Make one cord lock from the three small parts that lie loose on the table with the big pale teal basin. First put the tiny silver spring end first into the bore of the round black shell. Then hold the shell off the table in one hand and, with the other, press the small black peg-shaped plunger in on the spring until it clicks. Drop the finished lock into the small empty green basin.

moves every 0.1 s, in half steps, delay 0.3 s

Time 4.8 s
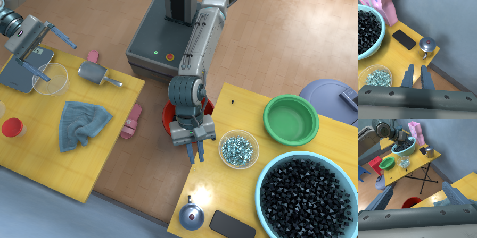C572 R410653336572548450434525429110e402644446 L505677270513577437402500480015e525639391

R501544501e499548496 L500544500e497546494
R501548501e499548496 L499548501e496548496
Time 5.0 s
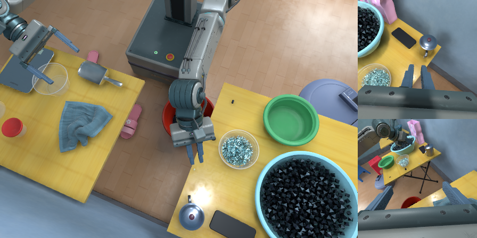C572 R410658336572548450434525429110e402649446 L505682270513577437402500480015e525643391

R501546501e499548496 L499546501e497548497
R499548501e497548497 L500548503e497548497
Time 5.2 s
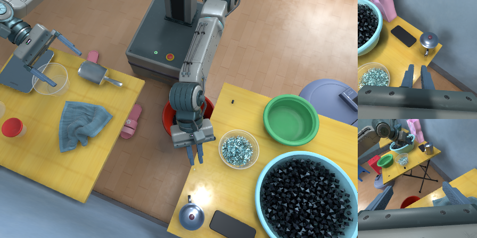C572 R410662336572548450434525429110e402653446 L505686270513577437402500480015e525648391

R500546503e497548497 L500546503e497548497
R500548503e497548497 L501546501e497548497
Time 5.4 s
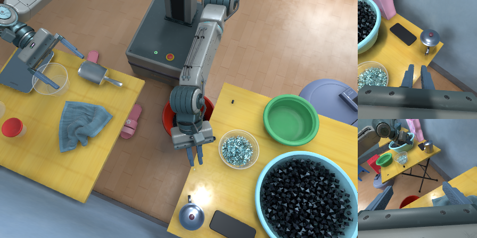C572 R410666336572548450434525429110e402657446 L505690270513577437402500480015e525652391

R500548503e499548499 L501546501e499548496
R500548503e500548497 L501546501e499548496
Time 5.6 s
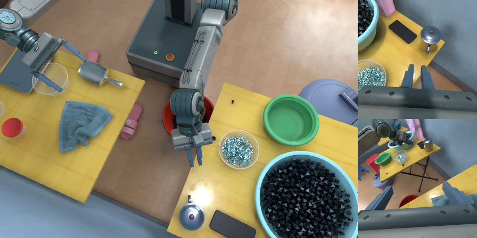C572 R410671336572548450434525429110e402662446 L505695270513577437402500480015e525657391

R500546500e499548496 L500546503e497548497
R500546500e499548496 L500546503e497548497
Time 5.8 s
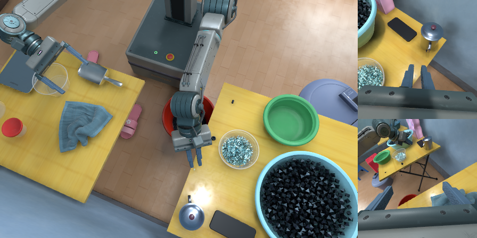C572 R410675336572548450434525429110e402666446 L505700270513577437402500480015e525661391

R500546500e499548496 L500546503e497548497
R500546503e499548499 L501546501e497548497
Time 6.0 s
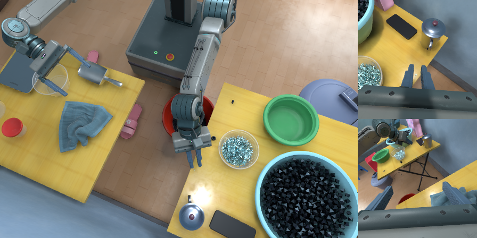C572 R410680336572548450434525429110e402671446 L505704270513577437402500480015e525665391

R500546503e499548499 L500546500e497548497
R500544503e499548499 L500544500e499548496
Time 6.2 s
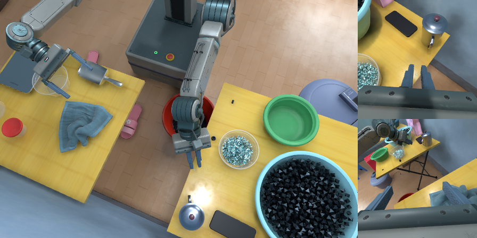C572 R410684336572548450434525429110e402675446 L505708270513577437402500480015e525670391

R500540503e499548496 L499538501e499548496
R501530501e499542496 L500530503e499542496
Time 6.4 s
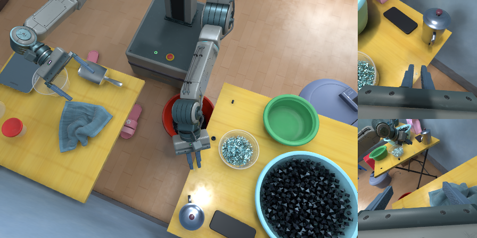C572 R410689336572548450434525429110e402680446 L505713270513577437402500480015e525674391

R501518501e499528496 L500518503e499528496
hold
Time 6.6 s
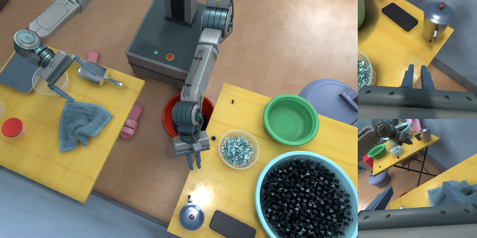C572 R410693336572548450434525429110e402684446 L505717270513577437402500480015e525679391

hold
hold
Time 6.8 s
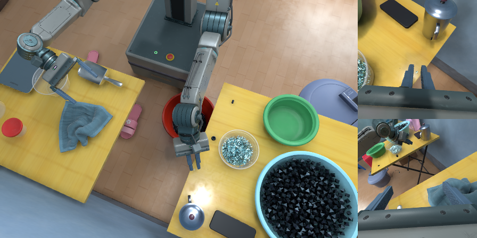C572 R410697336572548450434525429110e402689446 L505721270513577437402500480015e525683391

L500512497
R499500501 L502528493
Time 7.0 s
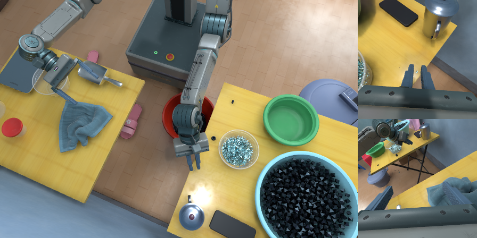C572 R410698336572548450434525429110e402690446 L505722270513577437402500480015e525685391

L500534492
L500532494
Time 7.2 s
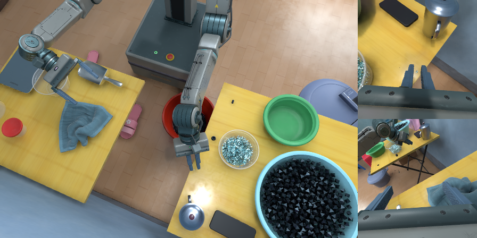C572 R410697336572548450434525429110e402690446 L505722270513577437402500480015e525685391

L500524497
L500520500500500500497
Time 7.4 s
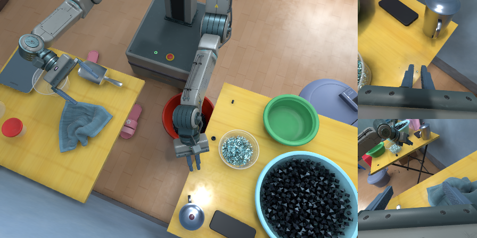C572 R410698336572548450434525429110e402690446 L505724269513577437402500480015e525684390

hold
hold
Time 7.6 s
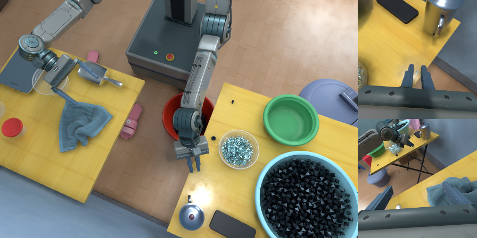C572 R410698336572548450434525429110e402690446 L505727268513577437402500480015e524684390

hold
hold
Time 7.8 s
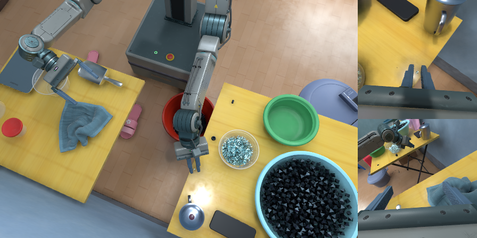C572 R410698336572548450434525429110e402690446 L505729268513577437402500480015e524684390

L501498501500500500497
hold
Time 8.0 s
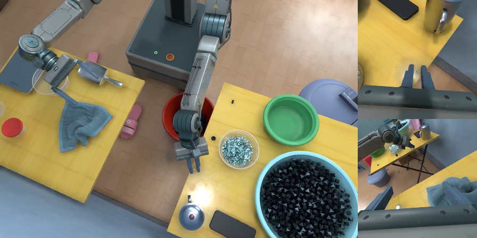C572 R410698336572548450434525429110e402690446 L505730268513577437402500480015e524684390

L501498501500500500497
hold
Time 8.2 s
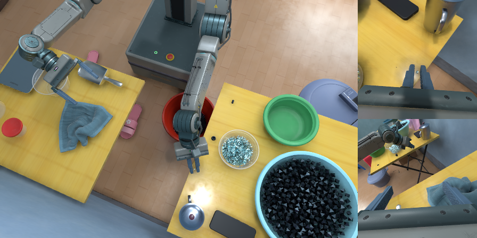C572 R410698336572548450434525429110e402690446 L505730268513577437402500480012e524684390

hold
hold
